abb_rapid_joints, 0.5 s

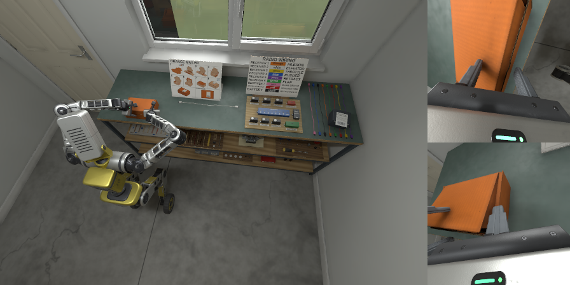R joints 125 51 -121 121 -119 40 79, 516 -129 85, 71 36 -60, 26 -93 -24, 0. L joints 136 9 -122 94 -66 59 -18, 483 0 98, 40 -5 -92, -92 2 -40, 65. Torso joints 270. Base. Camera -251 -781 1233, 43 11 -90, 15 -99 -5
T_ROB_R: MoveAbsJ [125.0,51.3,-121.4,121.1,-119.1,39.6,79.4], vmax, fine, tool0;
T_ROB_R: g_MoveTo 0.0;
T_ROB_L: MoveAbsJ [136.1,9.0,-122.4,94.3,-66.0,58.9,-18.5], vmax, fine, tool0;
T_ROB_L: g_MoveTo 65.2;
Set_torso [270.3];
Set_base [0.0,0.0,0.0];

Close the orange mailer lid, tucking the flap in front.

T_ROB_R: MoveAbsJ [124.6,50.9,-121.8,120.8,-118.7,39.8,79.1], vmax, fine, tool0;
T_ROB_R: g_MoveTo 0.1;
T_ROB_L: MoveAbsJ [130.5,8.9,-119.8,87.5,-58.4,66.1,-25.9], vmax, fine, tool0;
T_ROB_L: g_MoveTo 64.8;
